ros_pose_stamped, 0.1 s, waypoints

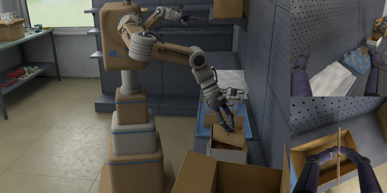R 378 -663 162, 39 -38 -84, -63 -78 6, 0, tips 0 -6 145, 0 7 146. L 420 204 425, 54 -83 -13, -84 -53 -11, 126, tips 0 75 146, 0 -74 147. Base. Camera 30 -1646 723, 3 92 -38, 100 -5 -5
right_pose: {position: {x: 0.3784, y: -0.6633, z: 0.1621}, orientation: {x: 0.907, y: -0.311, z: 0.256, w: 0.121}}
right_gripper: {position: 0.0000}
right_thumb: {thumb_x: 0.0000, thumb_y: -0.0056, thumb_z: 0.1451}
right_index: {index_x: 0.0000, index_y: 0.0074, index_z: 0.1457}
left_pose: {position: {x: 0.4202, y: 0.2037, z: 0.4251}, orientation: {x: 0.642, y: -0.394, z: 0.594, w: 0.283}}
left_gripper: {position: 0.1261}
left_thumb: {thumb_x: 0.0000, thumb_y: 0.0746, thumb_z: 0.1460}
left_index: {index_x: 0.0000, index_y: -0.0741, index_z: 0.1465}
base: {forward: 0.0000, left: 0.0000, turn_left: 0.000}

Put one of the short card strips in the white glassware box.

right_pose: {position: {x: 0.3786, y: -0.6623, z: 0.1372}, orientation: {x: 0.926, y: -0.252, z: 0.263, w: 0.103}}
right_thumb: {thumb_x: 0.0000, thumb_y: 0.0155, thumb_z: 0.1328}
right_index: {index_x: 0.0000, index_y: -0.0238, index_z: 0.1255}
left_pose: {position: {x: 0.4206, y: 0.2036, z: 0.4250}, orientation: {x: 0.641, y: -0.394, z: 0.595, w: 0.283}}
base: {forward: 0.0005, left: -0.0004, turn_left: 0.000}
